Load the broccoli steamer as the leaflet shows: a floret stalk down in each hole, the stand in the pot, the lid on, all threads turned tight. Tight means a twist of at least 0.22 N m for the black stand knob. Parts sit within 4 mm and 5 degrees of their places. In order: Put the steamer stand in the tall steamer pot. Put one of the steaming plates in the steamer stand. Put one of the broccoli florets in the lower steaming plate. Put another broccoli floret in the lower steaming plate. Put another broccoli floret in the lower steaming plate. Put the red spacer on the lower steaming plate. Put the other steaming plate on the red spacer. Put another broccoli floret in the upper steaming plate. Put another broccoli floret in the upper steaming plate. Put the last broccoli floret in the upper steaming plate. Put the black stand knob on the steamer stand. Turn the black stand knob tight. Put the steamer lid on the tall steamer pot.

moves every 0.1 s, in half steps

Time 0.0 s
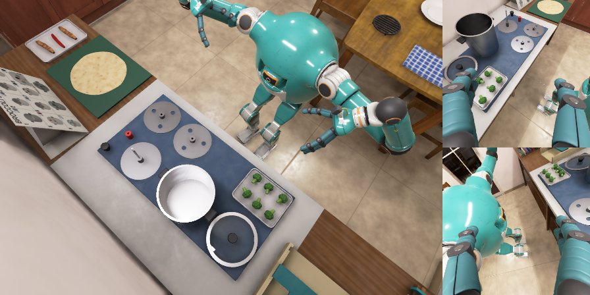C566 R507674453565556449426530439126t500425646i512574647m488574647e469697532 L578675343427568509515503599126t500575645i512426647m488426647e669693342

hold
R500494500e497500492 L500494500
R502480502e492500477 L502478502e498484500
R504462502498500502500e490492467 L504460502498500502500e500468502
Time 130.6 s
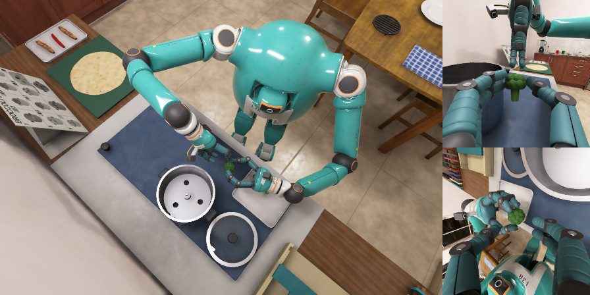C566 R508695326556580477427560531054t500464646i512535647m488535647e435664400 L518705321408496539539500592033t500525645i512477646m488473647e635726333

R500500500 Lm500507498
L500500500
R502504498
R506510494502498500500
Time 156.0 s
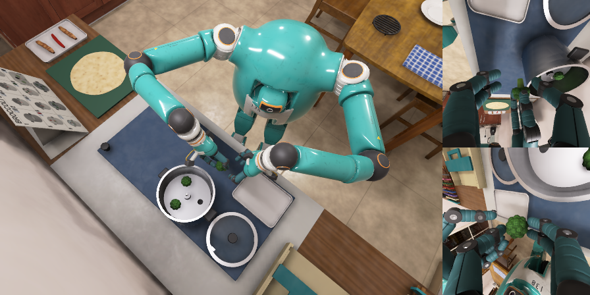C566 R507695320548585478435551555034t500475646i512527647m488525646e438661393 L522697315458590513446487417050t500534645i512467647m488467647e619665309

R459476435547570510500 L511542429446568504500
R457488433543574513500 L509546428444570502500
R457504433539578515500t500508498i500492498m500495499 L509546430446570500500
R457510431535580517500t500509497i500491498 L509544430446570496500
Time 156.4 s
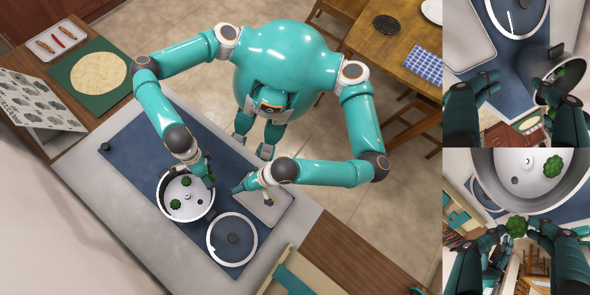C566 R497693305530594487474522594034t500475646i512527647m488525646e448652380 L525707299460591499415462465051t500534645i512467647m488467647e621668309

R462522439531578516500t500510497m500494499 L509546430444570492500
R473538456527576518500 L509546430445570488500
R484550473521562516500t500508498m500495499 L509544432447570484500
R493552487511540511500t500507498i500492498m500496499 L507544430447572480500
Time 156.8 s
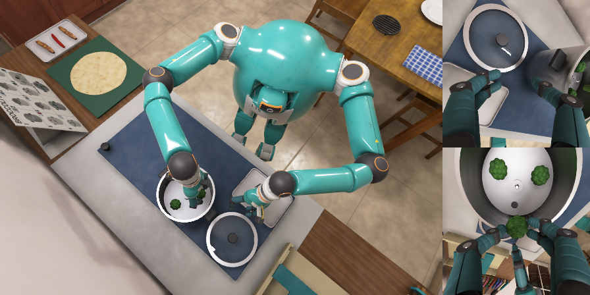C566 R490700296513599496525501597033t500475645i512527647m488525646e460651369 L527717284463591483409468527051t500534645i512467647m488467647e621670309

R498548498504520506500 L507546430449570478500
R500538502 L507548436453564479500
R502524500 L504550450463548483500
R502512500 L497550466479528490500
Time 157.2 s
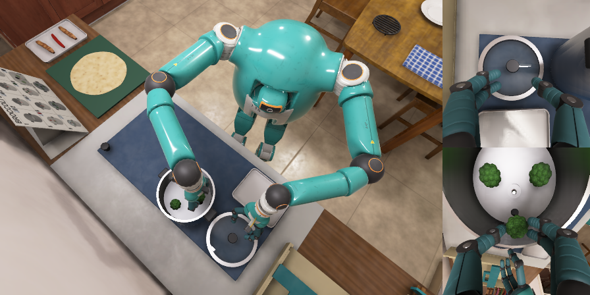C566 R490709295510599496534500594034t500475645i512527647m488525646e460654368 L528727270465589470430496571051t500534645i512467647m488467647e620673309

R500504500 L493544481
L493534491498502500500
L496522496
hold
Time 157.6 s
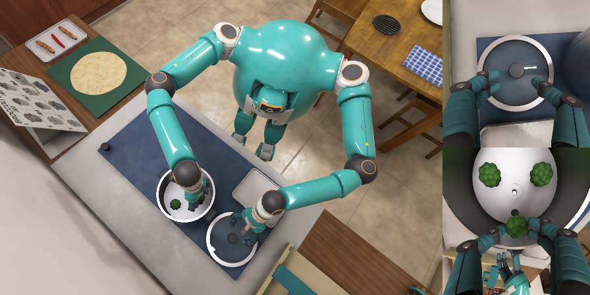C566 R490709295510599496534500594034t500475645i512527647m488525646e460654368 L527734267465589469434500575051t500534645i512467647m488467647e618677310

hold
hold
hold
R498508498
R498516498
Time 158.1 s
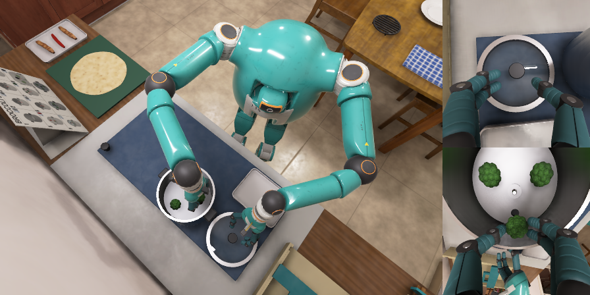C566 R490710295510599496534500594034t500475645i512527647m488525646e460655368 L527735267465588469433500575051t500534645i512467647m488467647e618677310

R496526496
R496530496
R498530496
R500528498
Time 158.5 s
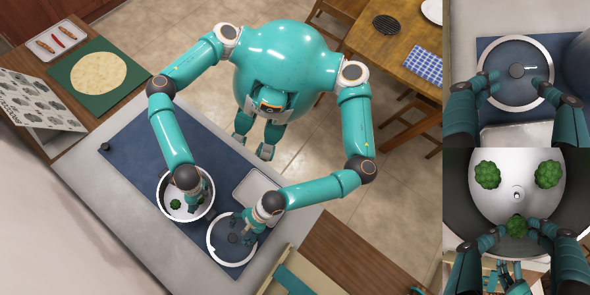C566 R489716294510599496534500594034t500475645i512527647m488525646e460658367 L527735267465588469433500575051t500534645i512467647m488467647e618677310

R502528498
R502526498
R502520500
R502514500
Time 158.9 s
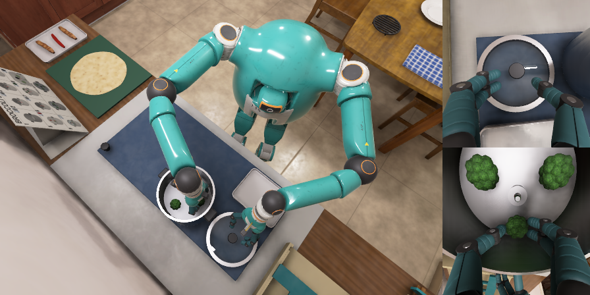C566 R490721294510599496534500594034t500475645i512527647m488525646e460660367 L527734267465588469433500575051t500534645i512467647m488467647e618677310

hold
hold
hold
Rt500503499i500496499m500498499
Rt500499500i500499500m500499500
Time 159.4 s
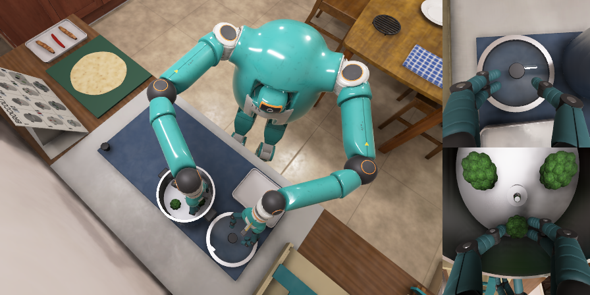C566 R490722294510599496534500594034t500475645i512527647m488525646e460661367 L527734267465588469433500575051t500534645i512467647m488467647e618677310

Rt500499500i500502500m500502500
Rt500498500i500503500m500503500
Rt500497500i500504500m500504500
Rt500494500i500505500m500506500
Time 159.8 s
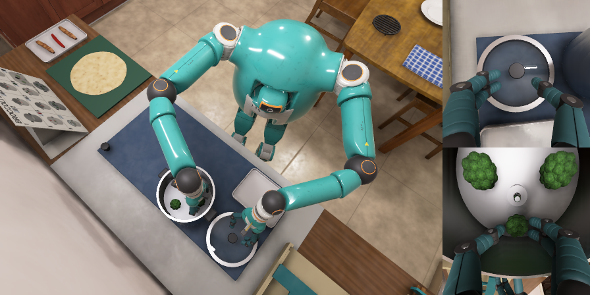C566 R490722294510599496534500594040t500472646i512530647m488528646e460661367 L527734267465588469433500575051t500534645i512467647m488467647e618677310

Ri500503500m500504500
Ri500501500
hold
hold
R500488500t500499500i500501500m500502500
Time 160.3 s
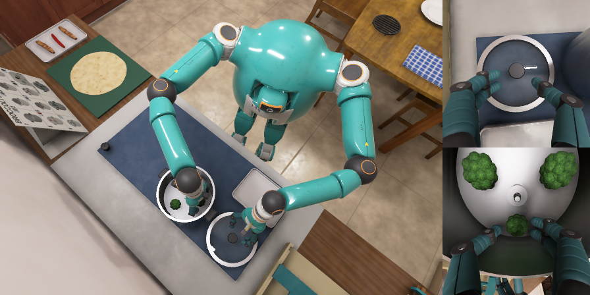C566 R490722294510599496534500594048t500467646i512532647m488531646e460661367 L527735267465588469433500575051t500534645i512467647m488467647e618677310

R500468500
R500438500500494500500m500501500
R498410502500486502500
R483406511500474502500
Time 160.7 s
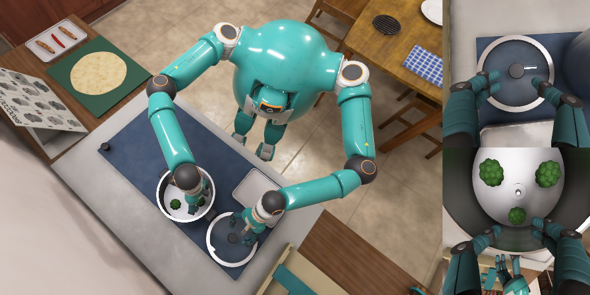C566 R490709294509599496529501596049t500466646i512533647m488533646e461655367 L527734267465588469433500575051t500534645i512467647m488467647e618677310

R458432527498464504500
R429466543498458504500
R408492555498458504500
R397504561498458504500
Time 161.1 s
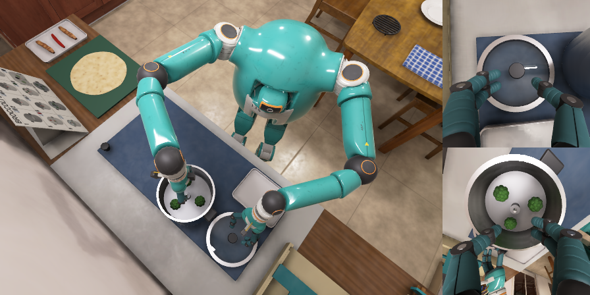C566 R476700303508600497500503600049t500466646i512533647m488533646e452651376 L527735267465588469433500575051t500534645i512467647m488467647e618677310

R397508563500456504500
R397508563500456504500
R395508562498456504500 L500500500
R395510562498456504500e461498571
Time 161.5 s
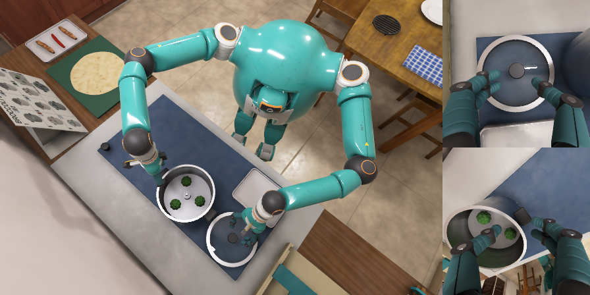C566 R454702316506600498468504595049t500466646i512533647m488533646e441652391 L527734267465588469433500575051t500534645i512467647m488467647e618677310

R397518563500456504500e467500566
R399528563500456504500e471506562 Le500494498
R399536561500456504500
R399542561500456504500
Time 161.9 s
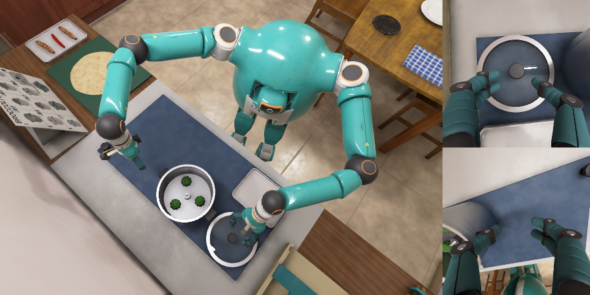C566 R432707330505600498439504579049t500466646i512533647m488533646e434653405 L527734267465588469433500575051t500534645i512467647m488467647e618676309

R401546561500456504500
R401544559500456504500
R399542559500454504500
R399544559500454504500
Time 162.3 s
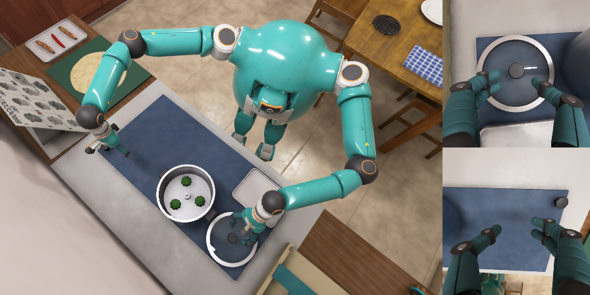C566 R413716341503600500419503559049t500466646i512533647m488533646e431656414 L527734267465588469433500575051t500534645i512467647m488467647e618676309

R401544561500454504500
R406544557500456504500
R412544554500460504500
R433544541500470504500
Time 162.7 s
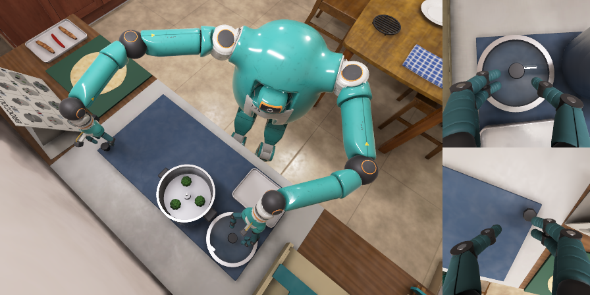C566 R389726355501600500404501527049t500466646i512533647m488533646e430661417 L527734267465588469433500575051t500534645i512467647m488467647e618676309

R462542523502482504500
R485536507
R496528502500498502500
R500518500
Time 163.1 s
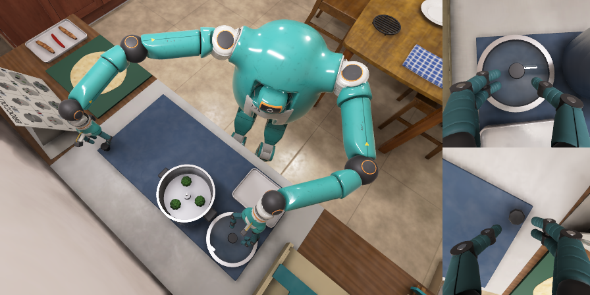C566 R384734359500600500402500519049t500466646i512533647m488533646e430665417 L527735267465588469433500575051t500534645i512467647m488467647e618676309

hold
hold
hold
R500506498500510500500
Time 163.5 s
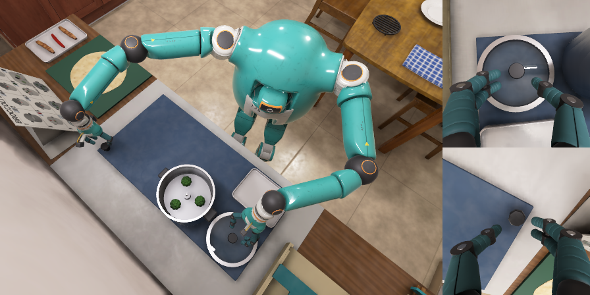C566 R384735359500600500402500519049t500466646i512533647m488533646e430665417 L527734267465588469433500575051t500534645i512467647m488467647e618676309

R500514498500524500500
R500524496500538498500
R500532496500546498500
R500536498500536500500
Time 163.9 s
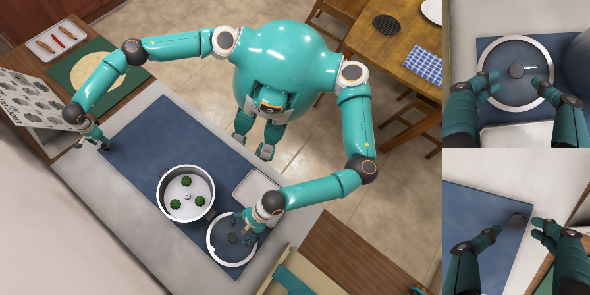C566 R384740358500600500410500543049t500466646i512533647m488533646e430667415 L527735267465588469433500575051t500534645i512467647m488467647e618676309

R500534498500520500500e503508492
R500526500500508500500
R500514500
R500506500
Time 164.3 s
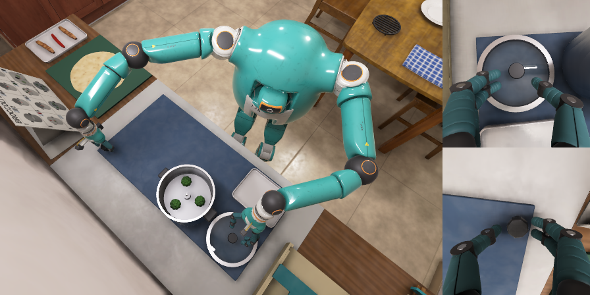C566 R384745358500600500414500551049t500466646i512533647m488533646e431669414 L527735267465588469433500575051t500534645i512467647m488467647e618676309

hold
hold
hold
Rt500505500i500495500m500495500
hold
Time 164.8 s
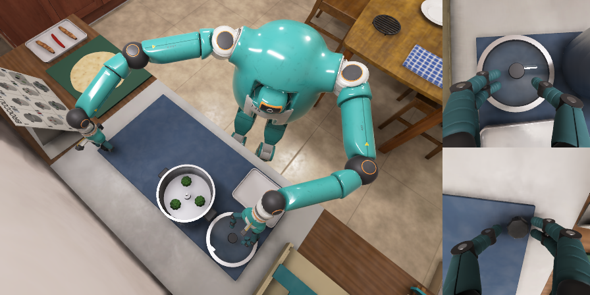C566 R384746358500600500414500551045t500469646i512531647m488531646e431669413 L527734267465588469433500575051t500534645i512467647m488467647e618676309

Rt500505500i500495500m500495500
Rt500505500i500494500m500495500
Rt500505500i500495500m500495500
Rt500505500i500495500m500495500
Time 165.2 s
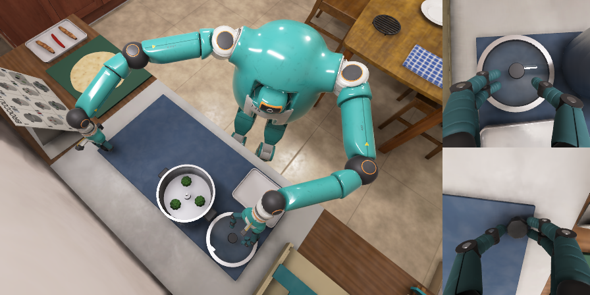C566 R384745358500600500414500551033t500475646i512525647m488525646e431669413 L527735267465588469433500575051t500534645i512467647m488467647e618676309

Rt500505500i500494500m500495500
Rt500501500i500499500m500499500
Rt500509497i500493498m500494498
Rt500519493i500486495m500487496
Rt500525489i500480493m500482494
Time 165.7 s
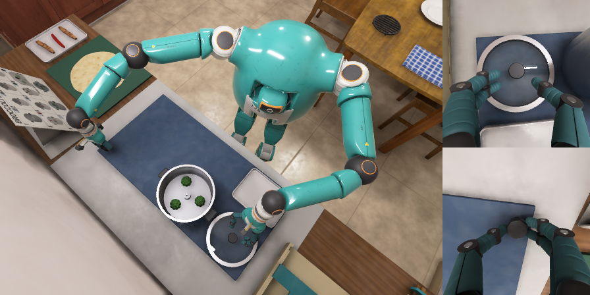C566 R384746358500600500414500551028t500477645i512523647m488523646e431669413 L527735267465588469433500575051t500534645i512467647m488467647e618676309

Rm500482494
Rt500524490i500480493m500481494
hold
hold
R500486500
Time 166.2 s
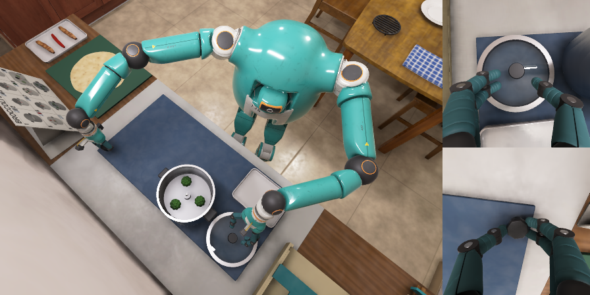C566 R384745358500600500414500551027t500478645i512523647m488523646e431669413 L527735267465588469433500575051t500534645i512467647m488467647e618676309

R502468500500498500500
R510442495500488500500
R523424486500476500500
R540410475500462500500 L500500500
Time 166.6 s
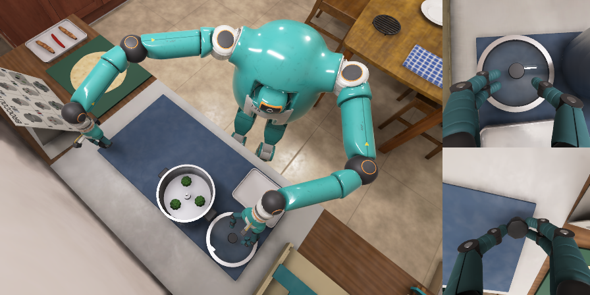C566 R388732356500600500408500540027t500478645i512523647m488523646e430664416 L527734267465588469433500575051t500534645i512467647m488467647e618676309

R553404468500448500500
R565408463500442500500
R573418457500440500500
R582434450500440500500
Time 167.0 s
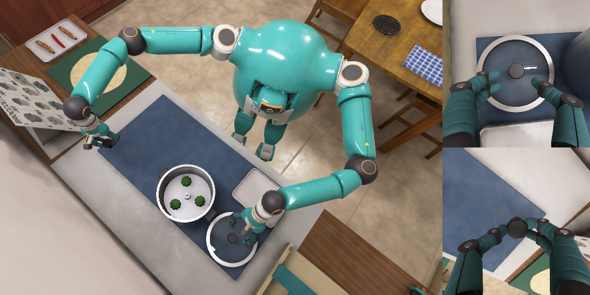C566 R402713347500600500400500497027t500478645i512523647m488523646e431656417 L527735267465588469433500575051t500534645i512467647m488467647e618676309

R592446443500440500500
R597456441500442500500
R597456441500442500500
R594456443500442500500e516486451
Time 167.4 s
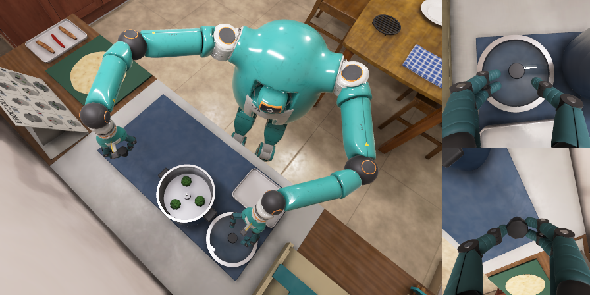C566 R423703334500600499411499454027t500478645i512523647m488523646e433653410 L527735267465588469433500575051t500534645i512467647m488467647e618676309

R597456441500442500500e520482443
R595462441500444500500
R595472441502444500500
R597478439500444500500
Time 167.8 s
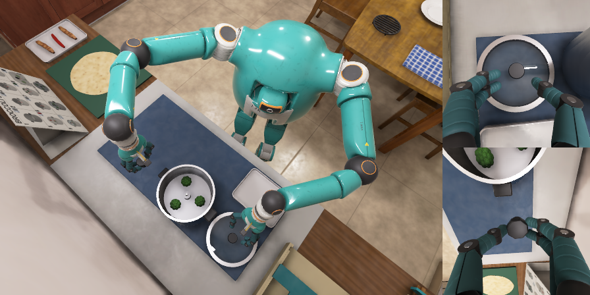C566 R443696321500600500438500421027t500478645i512523647m488523646e438651397 L527734267465588469433500575051t500534645i512467647m488467647e618676309

R599484437500442498500
R599484437500442500500
R599484437500442500500
R595490441498446500500
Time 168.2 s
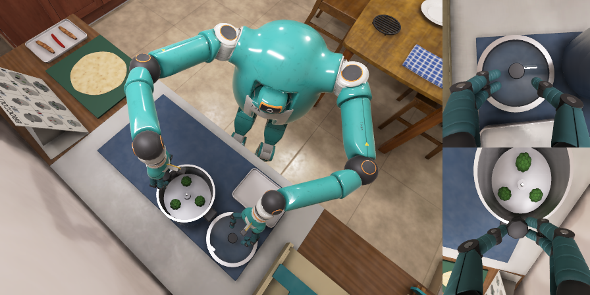C566 R465692308500600500477500403027t500478645i512523647m488523646e448650381 L527734267465588469433500575051t500534645i512467647m488467647e618676309

R584498448498452500500
R555514466500468500500
R525528482500486500500
R504532494498496500500
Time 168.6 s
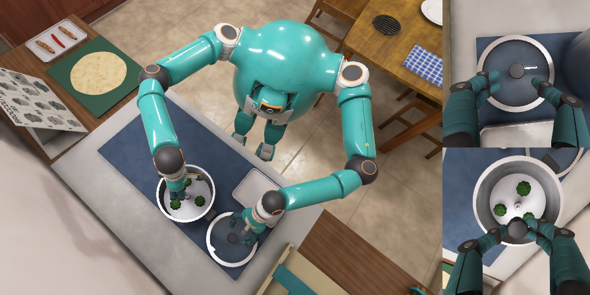C566 R475696301500600499497499400027t500478645i512523647m488523646e455651372 L527735267465588469433500575051t500534645i512467647m488467647e618676309

R500524500
hold
R500504500
hold
hold
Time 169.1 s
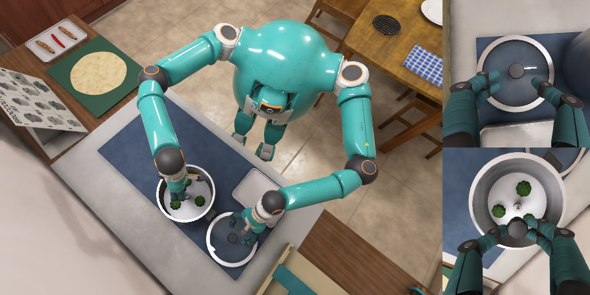C566 R475698301500600499497499400027t500478645i512523647m488523646e454653373 L527734267465588469433500575051t500534645i512467647m488467647e618676309

R504508500
R508516499
R514526495498502500500
R516532495496502502500
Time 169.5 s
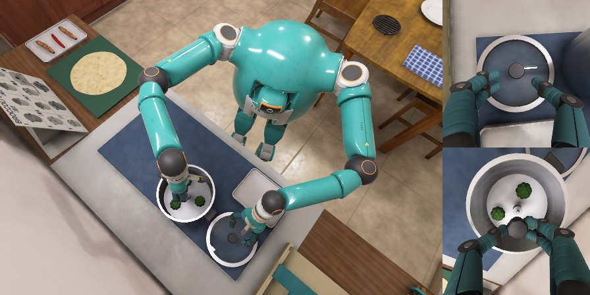C566 R477702301501600498497498400027t500478645i512523647m488523646e454655372 L527735267465588469433500575051t500534645i512467647m488467647e618676309

R512534497
R506530498
R504526498
R502522500t500523491i500479492m500480493
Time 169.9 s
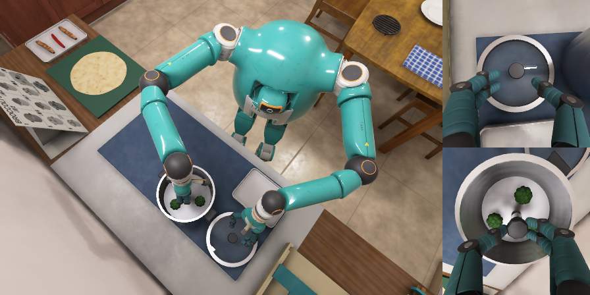C566 R478707300500600497496497400027t500478645i512523647m488523646e454658372 L527735267465588469433500575051t500534645i512467647m488467647e618676309

R500520500
R498518500
R500514500
R500512500
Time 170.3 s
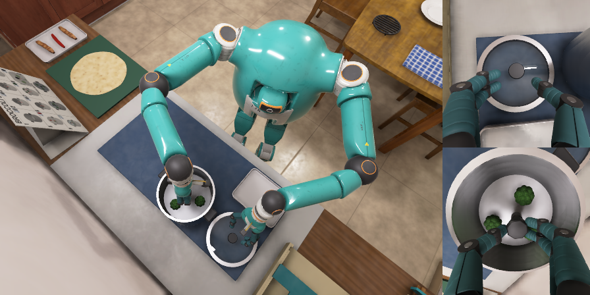C566 R478712300500600497496497400027t500478645i512522646m488522646e454660372 L527734267465588469433500575051t500534645i512467647m488467647e618676309

hold
hold
hold
R502500500498534500500
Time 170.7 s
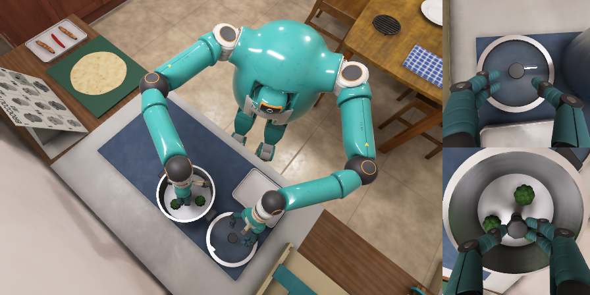C566 R478713300500600497496497400027t500478645i512523646m488522646e454660372 L527735267465588469433500575051t500534645i512467647m488467647e618676309

R504500500498572498500e502490500
R504500500498598498500
R504500498500612500500
R504500498500618500500
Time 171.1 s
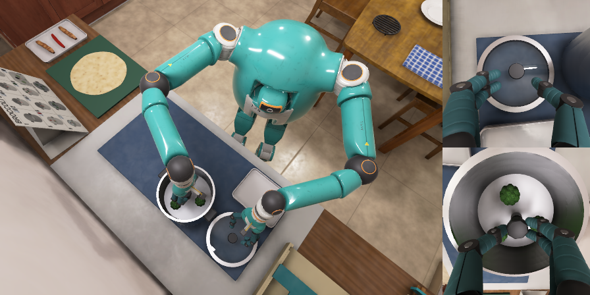C566 R479713300498600498436497423027t500478645i512523646m488522646e455659372 L527734267465588469433500575051t500534645i512467647m488467647e618676310

R504500498498620500500
R502500498498620500500
R502500498498620498500
R502500498500622498500
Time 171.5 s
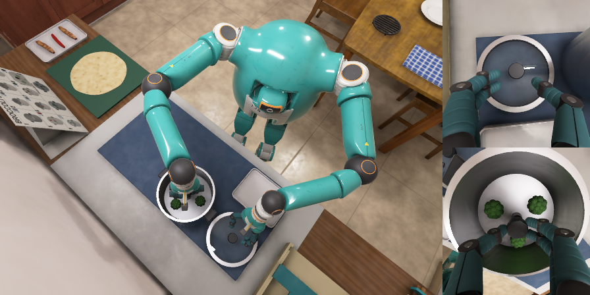C566 R479713300497600500400497501027t500478645i512523646m488522646e456658370 L527735267465588469433500575051t500534645i512467647m488467647e618676310

R502500498500622500500
R500500498500620500500
R500500498500618500500
R500502498500620500500
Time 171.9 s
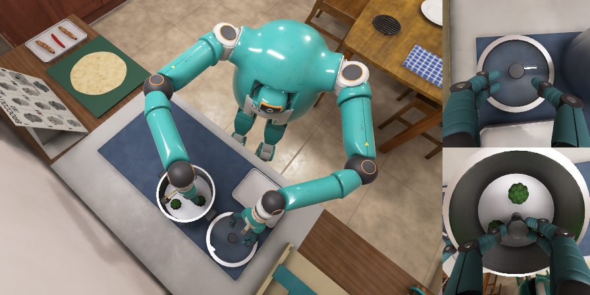C566 R479713299498600503439497579027t500478645i512523646m488522646e458658369 L527735267465588469433500575051t500534645i512467647m488467647e618676310

R500502498500620498500
R500502500500620498500
R500504500500620500500
R498504500500620500500e496492504
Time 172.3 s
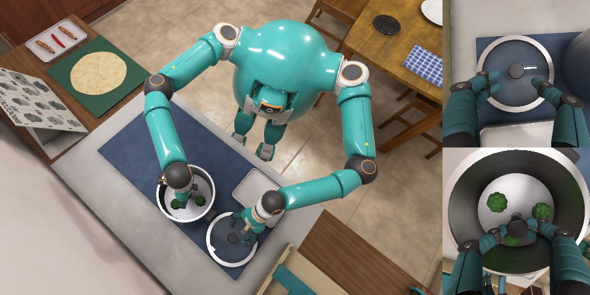C566 R478713299500600503523497597027t500478645i512523646m488522646e458658369 L527734267465588469433500575051t500534645i512467647m488467647e618676310

R498504500500620498500
R500504500500620498500
R500504502500618498500
R500504502500618498500
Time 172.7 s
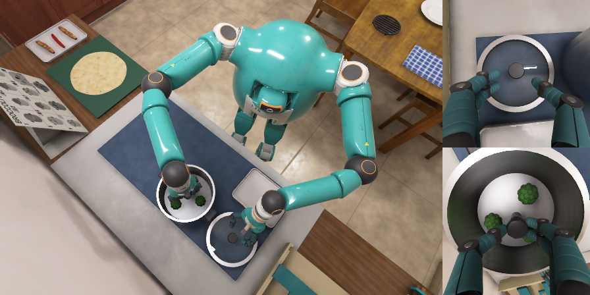C566 R478713299503600501590497544027t500478645i512523646m488522646e456657370 L527735267465588469433500575051t500534645i512467647m488467647e618676309

R500504502500620498500
R500504502500622498500
R502504502500618498500
R502504500500606498500
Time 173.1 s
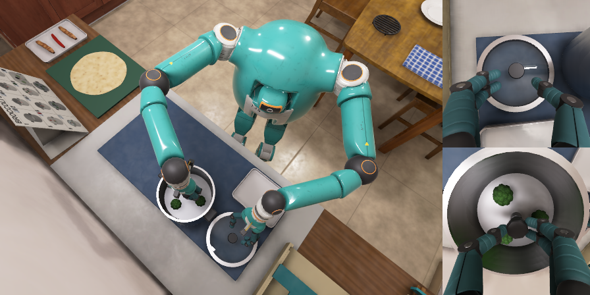C566 R478713300503600499591497459027t500478645i512523646m488522646e454656372 L527735267465588469433500575051t500534645i512467647m488467647e618676309

R502504500500586498500
R502504500500550500500
R500504500500518500500
hold
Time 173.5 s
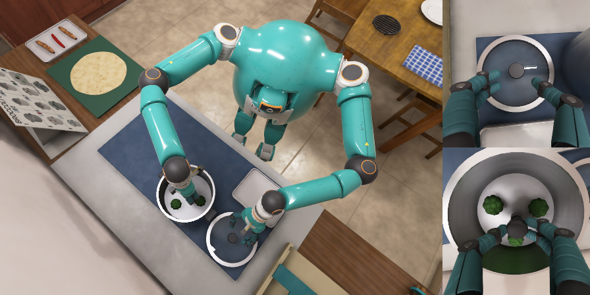C566 R478713300502600498567497426027t500478645i512523646m488522646e454655372 L527735267465588469433500575051t500534645i512467647m488467647e618676309

hold
R500498498t500517494i500485495m500485495
R500494498t500506499i500495499m500495499
Rt500499500i500501500m500501500
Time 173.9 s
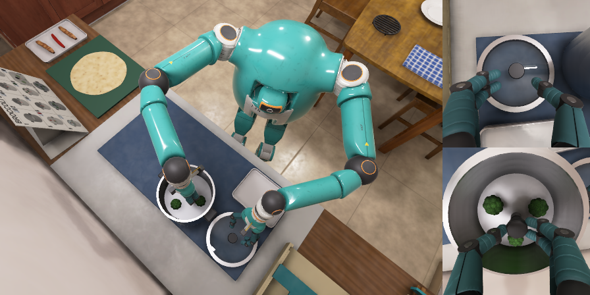C566 R478713300502600498567498426029t500477646i512523647m488523647e454655372 L527735267465588469433500575051t500534645i512467647m488467647e618676309

R500496500498494500500t500498500i500502500m500502500
R500496500498468500500t500498500i500503500m500503500
R500500498500436500500t500497500i500504500m500504500
R500502498500410500500t500495500i500505500m500505500
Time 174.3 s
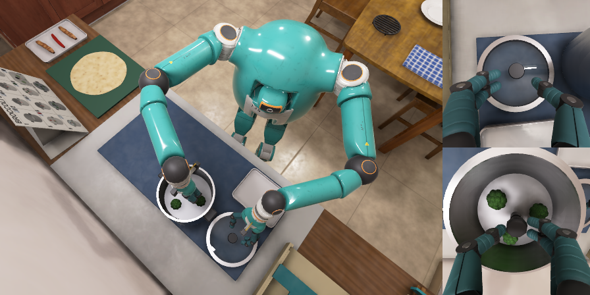C566 R478712300503600498587497451036t500473646i512527647m488526647e454655372 L527734267465588469433500575051t500534645i512467647m488467647e618676309

R500502498500396500500
R498500498500390502500
R500502498500388502500
R502502498500386502500
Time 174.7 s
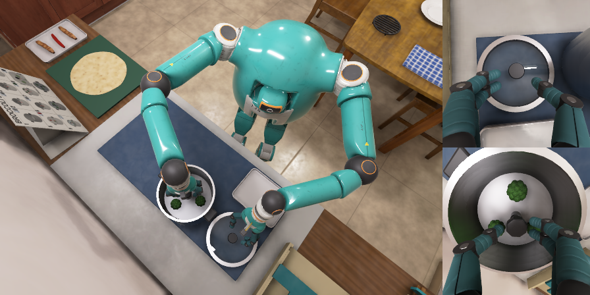C566 R478712299503600501595496530043t500470646i512530647m488529647e455657371 L527734267465588469433500575051t500534645i512467647m488467647e618676309

R500502498502386502500
R500500498502388502500
R502500498500388500500
R504500500500388500500
